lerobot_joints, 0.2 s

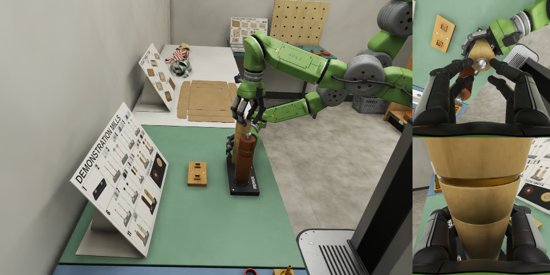R joints 5 14 18 36 115 -78 1, 631 -16 900, 48 87 -11, 88 -48 0, 24, tips 18 -20 146, 18 20 147, -18 20 147, -18 -20 147. L joints -25 34 52 18 46 -129 99, 602 -42 1027, 1 0 -100, -88 -47 0, 27, tips 19 21 147, 18 -22 146, -18 -22 147, -18 21 147. Torso joints 776. Base. Camera 787 821 1480, -4 -85 -52, -100 2 5
{"right_j1.pos": 5.0, "right_j2.pos": 13.9, "right_j3.pos": 18.4, "right_j4.pos": 35.9, "right_j5.pos": 114.8, "right_j6.pos": -77.7, "right_j7.pos": 0.9, "right_grip.pos": 19, "right_thumb_x.pos": 18.4, "right_thumb_y.pos": -19.9, "right_thumb_z.pos": 146.4, "right_index_x.pos": 18.4, "right_index_y.pos": 19.8, "right_index_z.pos": 146.7, "right_middle_x.pos": -18.4, "right_middle_y.pos": 20.0, "right_middle_z.pos": 146.8, "right_ring_x.pos": -18.4, "right_ring_y.pos": -20.0, "right_ring_z.pos": 146.7, "left_j1.pos": -24.7, "left_j2.pos": 33.9, "left_j3.pos": 51.5, "left_j4.pos": 17.8, "left_j5.pos": 46.2, "left_j6.pos": -128.8, "left_j7.pos": 99.0, "left_grip.pos": 22, "left_thumb_x.pos": 18.7, "left_thumb_y.pos": 21.4, "left_thumb_z.pos": 146.6, "left_index_x.pos": 18.4, "left_index_y.pos": -21.9, "left_index_z.pos": 146.3, "left_middle_x.pos": -18.4, "left_middle_y.pos": -21.5, "left_middle_z.pos": 146.5, "left_ring_x.pos": -18.4, "left_ring_y.pos": 21.2, "left_ring_z.pos": 146.7, "t1.pos": 776.2, "forward.pos": 0.0, "left.pos": 0.0, "turn_left.pos": 0.0}

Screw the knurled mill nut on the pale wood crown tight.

{"right_j1.pos": 5.0, "right_j2.pos": 14.5, "right_j3.pos": 17.8, "right_j4.pos": 35.4, "right_j5.pos": 115.1, "right_j6.pos": -77.7, "right_j7.pos": 0.3, "right_grip.pos": 19, "right_thumb_x.pos": 18.4, "right_thumb_y.pos": -20.1, "right_thumb_z.pos": 146.4, "right_index_x.pos": 18.4, "right_index_y.pos": 20.2, "right_index_z.pos": 146.8, "right_middle_x.pos": -18.4, "right_middle_y.pos": 20.3, "right_middle_z.pos": 147.0, "right_ring_x.pos": -18.4, "right_ring_y.pos": -20.3, "right_ring_z.pos": 146.8, "left_j1.pos": -25.7, "left_j2.pos": 32.9, "left_j3.pos": 52.9, "left_j4.pos": 17.3, "left_j5.pos": 45.8, "left_j6.pos": -128.6, "left_j7.pos": 130.2, "left_grip.pos": 22, "left_thumb_x.pos": 18.8, "left_thumb_y.pos": 21.5, "left_thumb_z.pos": 146.5, "left_index_x.pos": 18.4, "left_index_y.pos": -21.7, "left_index_z.pos": 146.4, "left_middle_x.pos": -18.4, "left_middle_y.pos": -21.6, "left_middle_z.pos": 146.5, "left_ring_x.pos": -18.4, "left_ring_y.pos": 20.6, "left_ring_z.pos": 146.0, "t1.pos": 778.7, "forward.pos": 0.0, "left.pos": 0.0, "turn_left.pos": 0.0}
